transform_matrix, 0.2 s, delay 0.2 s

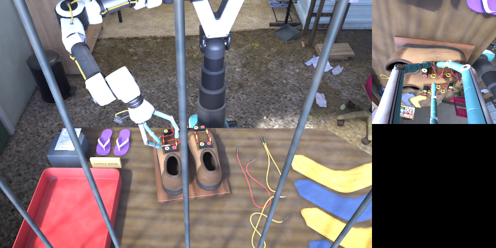R 514 -304 931, 7 32 -94, -91 41 7, 47, tips 0 -15 199, 13 8 199, -52 30 199. Base. Camera 1298 -305 1835, -69 8 -72, 14 99 -2
matrix: -0.408 -0.910 0.072 0.514 -0.854 0.408 0.324 -0.304 -0.324 0.071 -0.943 0.931; gripper: 0.047; thumb: 0.000 -0.015 0.199; index: 0.013 0.008 0.199; middle: -0.052 0.030 0.199
base: 0.000 0.000 0.000

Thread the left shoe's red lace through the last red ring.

matrix: -0.353 -0.934 0.057 0.514 -0.885 0.353 0.305 -0.300 -0.305 0.057 -0.951 0.919; thumb: 0.000 -0.016 0.199
